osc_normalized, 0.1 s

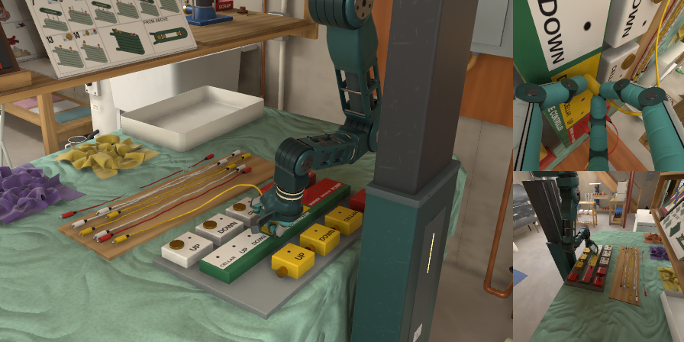R 207 52 871, 65 -40 -64, 54 -35 77, 12, tips 0 -23 152, 9 5 149, -8 5 150. Base. Camera -490 1075 1549, 53 -74 -42, -81 -59 2

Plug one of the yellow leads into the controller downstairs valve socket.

[0.002, 0.001, -0.012, 0.000, 0.000, 0.000, 1.00, 0.000, 0.000, 0.000, 0.000, 0.000, 0.000, 0.000, 0.000, 0.000, 0.000, 0.000, 0.000]
